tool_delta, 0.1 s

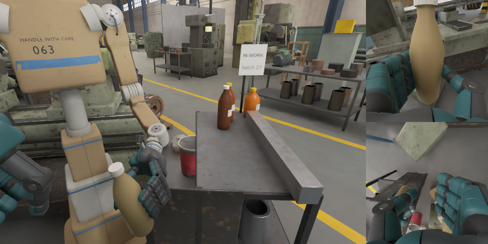R -305 277 259, 12 99 3, -99 12 0, 46, tips 0 -38 180, 43 34 184, 14 34 184, -14 34 184, -43 34 184. L -144 431 412, -16 27 -95, -97 14 21, 63, tips 0 46 180, 43 -43 183, 14 -43 183, -14 -43 183, -43 -43 183. Camera 539, -1 42 91, 100 2 0

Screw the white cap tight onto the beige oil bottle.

R510511501499502502501t500500500i500500500m500501500r500500500l500500500 L487476465519501496486t500480496i500509498m500509499r500509499l500509498
